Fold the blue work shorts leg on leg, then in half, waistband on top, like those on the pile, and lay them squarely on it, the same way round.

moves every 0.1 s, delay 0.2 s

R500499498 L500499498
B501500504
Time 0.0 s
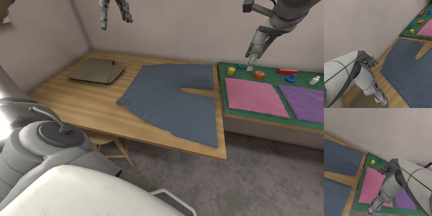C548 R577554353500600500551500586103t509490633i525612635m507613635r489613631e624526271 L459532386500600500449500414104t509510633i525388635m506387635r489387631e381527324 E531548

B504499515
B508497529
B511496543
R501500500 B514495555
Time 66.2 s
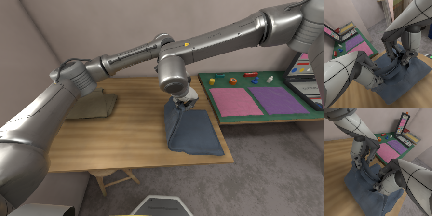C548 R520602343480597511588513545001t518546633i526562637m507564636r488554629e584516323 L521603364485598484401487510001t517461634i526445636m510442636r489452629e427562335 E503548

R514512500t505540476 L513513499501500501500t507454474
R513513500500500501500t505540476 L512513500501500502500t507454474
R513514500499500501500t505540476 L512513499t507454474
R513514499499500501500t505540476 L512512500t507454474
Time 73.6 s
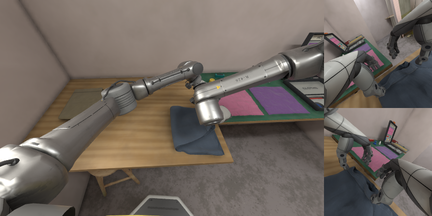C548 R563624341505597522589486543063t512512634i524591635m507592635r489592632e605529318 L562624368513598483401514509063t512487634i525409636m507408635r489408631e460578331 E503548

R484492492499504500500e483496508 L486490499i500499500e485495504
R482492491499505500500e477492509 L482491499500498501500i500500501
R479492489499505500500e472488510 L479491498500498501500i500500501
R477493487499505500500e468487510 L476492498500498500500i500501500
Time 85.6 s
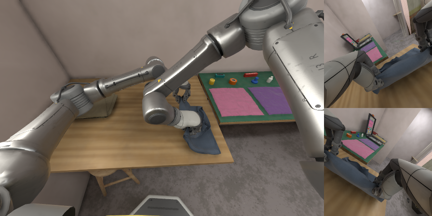C548 R530615323516598512598482510004t515532635i524552635m507553636r489552632e557516326 L528615366518598490402518496004t515468635i519447635m508448635r488448631e419580329 E503548

R502484499t502515496 L501484499500500502500t503470489
R502482499500500502500t502515496 L502482499500500502500t504470489i495514493
R502481499500500502500t502515496 L502479499500500502500t504470489
R502480499500500502500t502515496 L502479498500500502500t504470489
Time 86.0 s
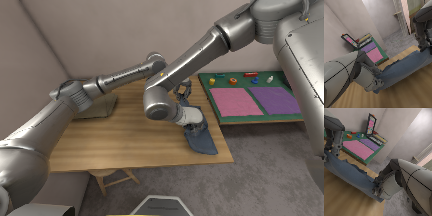C548 R531610323514598512598485511004t515532635i524552635m507553636r489552632e560512325 L528610366516598490401515496004t515468635i526449635m508447635r488448631e420578330 E503548

R502480499500500502500t502515496 L502479499500500502500t503470489
R502481499t502515496 L502482499500500502500t503470489i497516493
R502483499500500501500t502515496 L501483499500500502500t503470489
R501487499500500501500t502515496 L501486499t503470490
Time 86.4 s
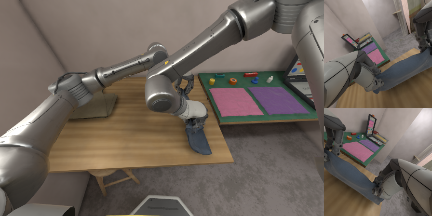C548 R531601324511599512599488511004t515532635i524552635m507553636r489552632e566505322 L529601366513599490401512496004t516468635i524447635m508447635r488448631e422571332 E503548

R501490499500500501500t502515496 L501489499500500501500t504469489
R500494499t502515496 L501493499t504469489i496514494
R500497499t502515496 Lt504469489
Rt502515496 Lt504469489m498509496
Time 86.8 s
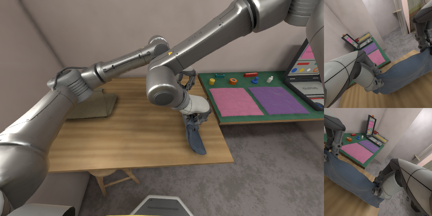C548 R532597324510599512599489511004t515532635i524552635m507553636r489552632e568502320 L529596366511599490401511496004t515468635i524449635m508447635r488448631e423568333 E503548

Rt502515496 Lt504469489i500515493
Rt502515496 Lt504469489
R500497498t502515496 L500497498t504469489
R500492498t502515496e501492499 L500492499t504469489e501490501
R500484499t502515496e501484499 L500484499t504469489e501482501
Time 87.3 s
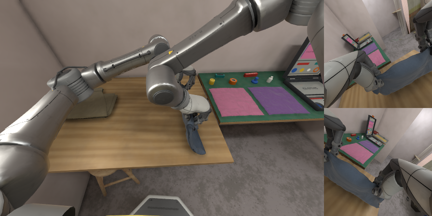C548 R532596324510599512599489511004t515532635i524552635m507553636r489552632e568502320 L530596366511599490401511496004t515468635i522448635m507448636r488448631e423567333 E503548

R500476499t502515496e502479499 L500475499t504469489e502478501
R500475498t502515496e503479499 L500474498t504469489e502479501
R500479498t502515496e502482500 L500478498t504470489e502481500
R500481499t502515496e502483501 L500481499t504470489e502483500
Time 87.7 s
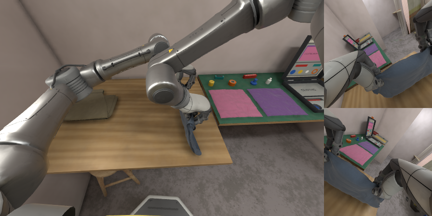C548 R532595323510599512599489511004t515532635i524552635m507553636r489552632e568499319 L529595366511599490401511496004t515468635i523447635m507448636r488448631e422564334 E503548

R500482500t502515496e501483502 L500482499t504470489e502483500
R500479499t502515496e502481501 L500479499t504470489e502481500
R500479498t502515496e502481501 L500479498t504470489e502480500
R500482498t502515496e501483502 L500481498t504470489e502482500
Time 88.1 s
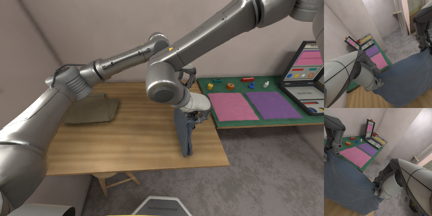C548 R532595324510599512599489511004t515532635i524552635m507553636r489552632e568500319 L529595366511599490401511496004t515468635i523447635m507448636r488448631e422566333 E503548

R500490499t502515496e499489503 L500489498t504470489e502488500
Rt502515496e500496503 L500496499t504470489
R500499499t502515496 Lt504470489
Rt502515496 Lt504470489
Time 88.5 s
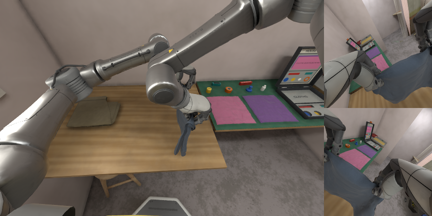C548 R532596324510599512599489511004t515532635i524552635m507553636r489552632e568501320 L529596366511599490401511496004t515468635i523447635m507448636r488448631e422567333 E503548

Rt502515496 Lt504470489
Rt502515496 Lt504470489
Rt502515496 Lt504470489
Rt502515496 Lt504470489
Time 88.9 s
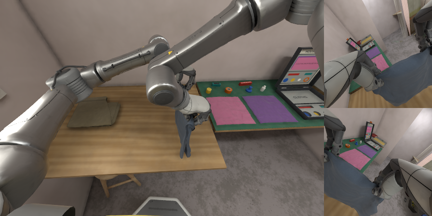C548 R532597323510599512599489511004t515532635i524552635m507553636r489552632e568501319 L529597366511599490401511496004t515468635i523447635m507448636r488448631e422567333 E503548

Rt502515496 Lt504470489
Rt502515496 Lt504470489
Rt502515496 Lt504470489
Rt502515496 Lt504470489
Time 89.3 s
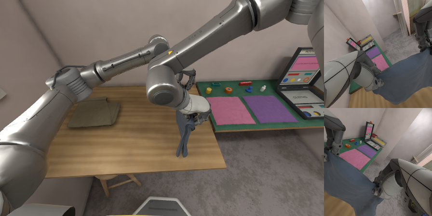C548 R532596323510599512599489511004t515532635i524552635m507553636r489552632e568501320 L529597366511599490401511496004t515468635i523447635m507448636r488448631e422567333 E503548

Rt502515496 Lt504470489
Rt502515496 Lt504470489
Rt502515496 Lt504470489
Rt502515496 Lt504470489
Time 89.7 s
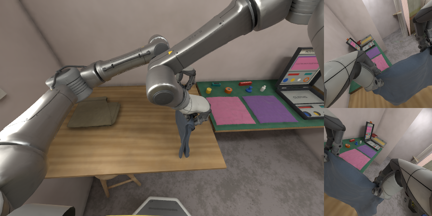C548 R532596323510599512599489511004t515532635i524552635m507553636r489552632e568501320 L529596366511599490401511496004t515468635i523447635m507448636r488448631e422567333 E503548

Rt502515496 Lt504470489
Rt502515496 Lt504470489
Rt502515496 Lt504470489
Rt502515496 Lt504470489
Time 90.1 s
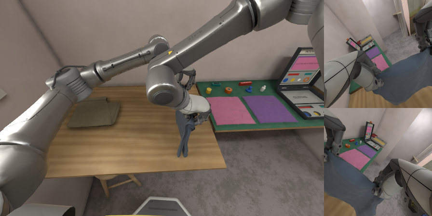C548 R532596323510599512599489511004t515532635i524552635m507553636r489552632e568501320 L529596366511599490401511496004t515468635i523447635m507448636r488448631e422567333 E503548

Rt502515496 Lt504470489
Rt502515496 Lt504470489
Rt502515496 Lt504470489
Rt502515496 Lt504470489
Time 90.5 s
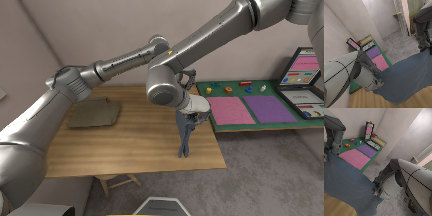C548 R532596323510599512599489511004t515532635i524552635m507553636r489552632e568501320 L529596366511599490401511496004t515468635i523447635m507448636r488448631e422567333 E503548

Rt502515496 Lt504470489
Rt502515496 Lt504470489
Rt502515496 Lt504470489
Rt502515496 Lt504470489
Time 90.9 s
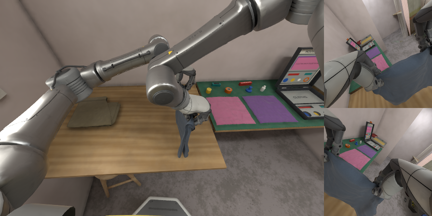C548 R532596323510599512599489511004t515532635i524552635m507553636r489552632e568501320 L529596366511599490401511496004t515468635i523447635m507448636r488448631e422567333 E503548

Rt502515496 Lt504470489
Rt502515496 Lt504470489
Rt502515496 Lt504470489
Rt502515496 Lt504470489
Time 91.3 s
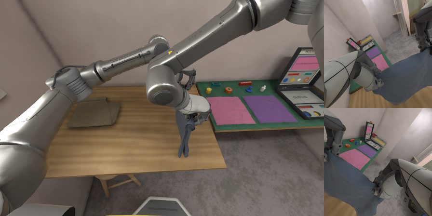C548 R532596323510599512599489511004t515532635i524552635m507553636r489552632e568501320 L529596366511599490401511496004t515468635i523447635m507448636r488448631e422567333 E503548

Rt502515496 Lt504470489e506508500
Rt502515496 Lt504470489e512525497
Rt502515496 Lt504470489e519540494
Rt502515496 L501499499t504470489e526544492
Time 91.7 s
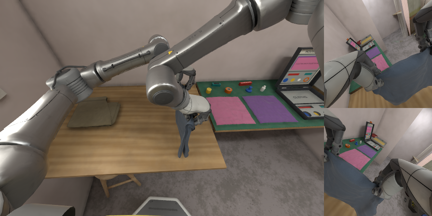C548 R532596323510599512599489511004t515532635i524552635m507553636r489552632e568501320 L529596366511599490401511496004t515468635i523447635m507448636r488448631e424571333 E503548

Rt502515496 Lt504470489e530542490
Rt502515496 Lt504470489e534539488
Rt502515496 Lt504470489e537535487
Rt502515496 Lt504470489e535527488
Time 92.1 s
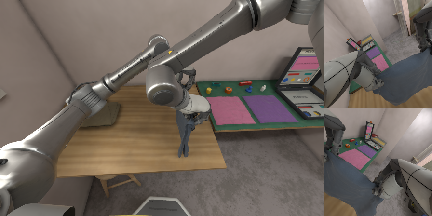C548 R532596323510599512599489511004t515532635i524552635m507553636r489552632e568501319 L529596366512599490401511496004t515468635i523447635m507448636r488448631e435589328 E503548

Rt502515496 Lt504470489
Rt502515496 Lt504470489
Rt502515496 Lt504470489e504500500
Rt502515496 Lt504470489
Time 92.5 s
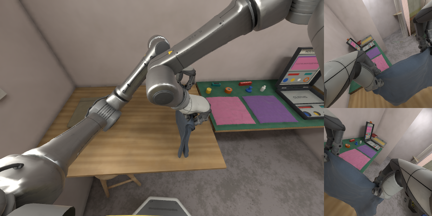C548 R532596323510599512599489511004t515532635i524552635m507553636r489552632e567501320 L529597366512599489401511496004t515468635i523447635m507448636r488448631e443597325 E503548

Rt502515496 Lt504470489
Rt502515496 Lt504470489
Rt502515496 Lt504470489 B501501504
Rt502515496 Lt504470489 B502504516
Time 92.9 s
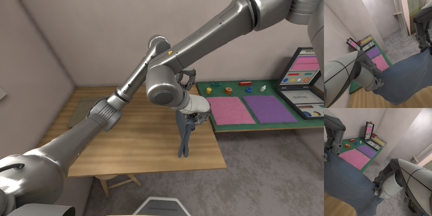C548 R532596323510599512599489511004t515532635i524552635m507553636r489552632e568501320 L529596366511599490401511496004t515468635i523447635m507448636r488448631e444597325 E503548

Rt502515496 Lt504470489 B504507532
Rt502515496 Lt504470489 B506510547
Rt502515496 Lt504470489 B508513559
Rt502515496 Lt504470489 B509515568
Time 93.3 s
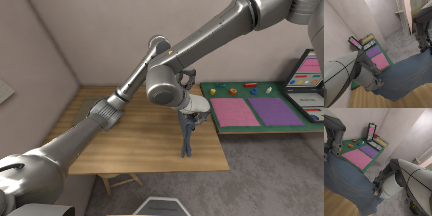C548 R531597324509599512599490511004t515532635i524552635m507553636r489552632e566502320 L529596366511599490401510496004t515468635i523447635m507448636r488448631e443597325 E503548

Rt502515496 Lt504470489 B509516572
Rt502515496 Lt504470489 B509516572
Rt501515496 Lt504470489 B509516568
R500499498500500501500t501515496 Lt504470489 B508514561
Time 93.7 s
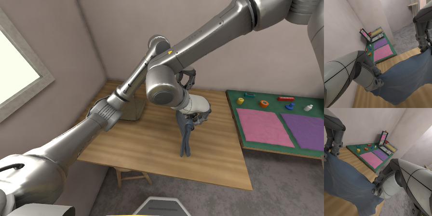C548 R532597323510599512599489511004t515532635i524552635m507553636r489552632e564501321 L529597366511599490401511496004t515468635i523447635m507447636r488448631e441597323 E503548

Rt501515496 Lt504470489 B506511549
Rt501515496 L501499498t504470489 B505508535
Rt501515496 Lt504470489 B503504519
Rt501515496 Lt504470489
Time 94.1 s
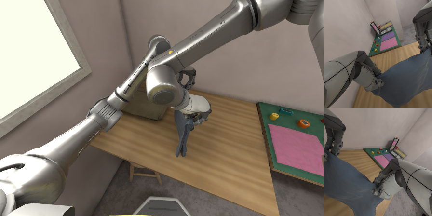C548 R532597323509599511599490511004t515532635i524552635m507553636r489552632e568502320 L530596366512599490401511496004t515468635i523447635m507447636r488448631e444597324 E503548

R503499498t501515496 Lt504470489
Rt501515496 Lt504470489
Rt501515496 Lt504470489
Rt501515496 Lt504470489
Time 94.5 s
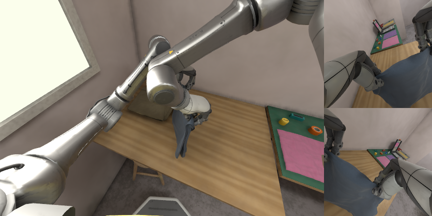C548 R532597323509599512599490511004t515532635i524552635m507553636r489552632e568502320 L529596366511599490401511496004t515468635i523447635m507447636r488448631e444597325 E503548

Rt501515496 Lt504470489
Rt501515496 Lt504470489
Rt501515496 Lt504470489
Rt501515496 Lt504470489
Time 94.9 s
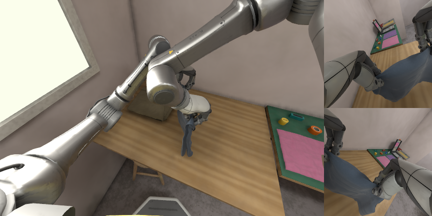C548 R532597323509599512599490511004t515532635i524552635m507553636r489552632e568502319 L529597366511599490401511496004t515468635i523447635m507447636r488448631e444597325 E503548

Rt501515496 Lt504470489
Rt501515496 Lt504470489
Rt501515496 Lt504470489
Rt501515496 Lt504470489
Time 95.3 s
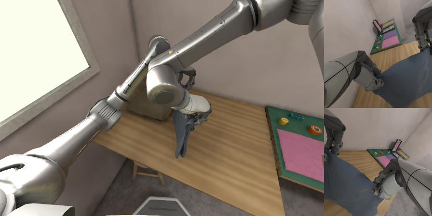C548 R532597323509599512599490511004t515532635i524552635m507553636r489552632e568502320 L529597366511599490401511496004t515468635i523447635m507447636r488448631e444597325 E503548

Rt501515496 Lt504470489
Rt501515496 Lt504470489
Rt501515496 Lt504470489
Rt501515496 Lt504470489
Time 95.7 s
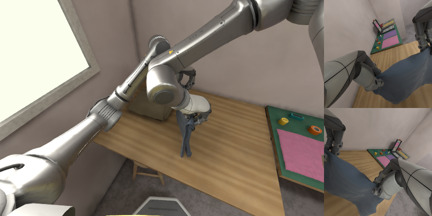C548 R532597323509599512599490511004t515532635i524552635m507553636r489552632e568502320 L529597366511599490401511496004t515468635i523447635m507447636r488448631e444597325 E503548

Rt501515496 Lt504470489
Rt501515496 Lt504470489
Rt501515496 Lt504470489
Rt501515496 Lt504470489
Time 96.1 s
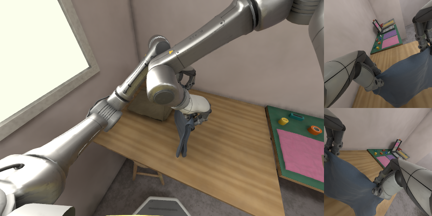C548 R532597323509599512599490511004t516532635i524552635m507553636r489552632e568502320 L529597366511599490401511496004t515468635i523447635m507447636r488448631e444597325 E503548

Rt501515496 Lt504470489
Rt501515496 Lt504470489
Rt501515496 Lt504470489
Rt501515496 Lt504470489
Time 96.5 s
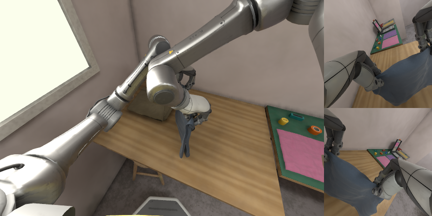C548 R532597323509599512599490511004t516532635i524552635m507553636r489552632e568502320 L529597366511599490401511496004t515468635i523447635m507447636r488448631e444597325 E503548

Rt501515496 Lt504470489
Rt501515496 Lt504470489
Rt501515496 Lt504470489
Rt501515496 Lt504470489
